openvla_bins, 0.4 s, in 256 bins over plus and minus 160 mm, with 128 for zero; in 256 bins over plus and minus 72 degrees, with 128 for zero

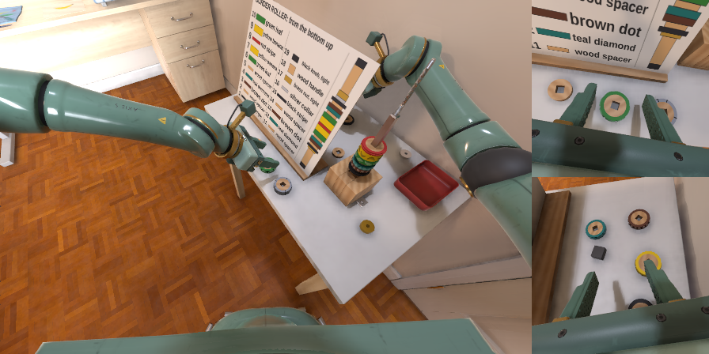R 228 -266 627, -47 -3 88, 73 -58 37, 62. L 4 -60 537, 63 9 77, 46 75 -47, 62. Base. Camera 1184, 0 -53 -85

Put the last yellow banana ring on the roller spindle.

135 110 166 130 139 149 144 128 128 128 128 128 128 144 128 128 128
